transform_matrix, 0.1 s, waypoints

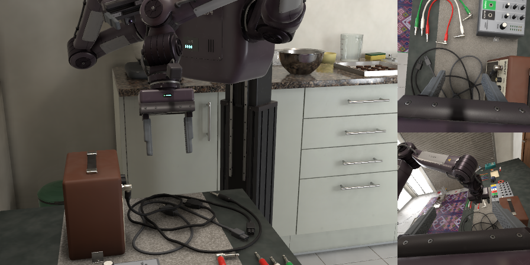R 366 1 451, 31 91 -27, 89 -37 -25, 110. L 520 258 201, 22 29 -93, 81 -59 1, 70. Camera 1161 915 505, -71 -64 -28, -67 74 0
right matrix: 0.327 0.893 0.309 0.366 0.160 -0.375 0.913 0.001 0.931 -0.250 -0.265 0.451; gripper: 0.110
left matrix: 0.543 0.810 0.220 0.520 0.756 -0.586 0.291 0.258 0.364 0.008 -0.931 0.201; gripper: 0.070

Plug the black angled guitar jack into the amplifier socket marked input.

right matrix: 0.327 0.893 0.311 0.367 0.160 -0.376 0.913 0.001 0.932 -0.249 -0.265 0.451
left matrix: 0.550 0.809 0.208 0.515 0.758 -0.588 0.281 0.258 0.350 0.003 -0.937 0.207
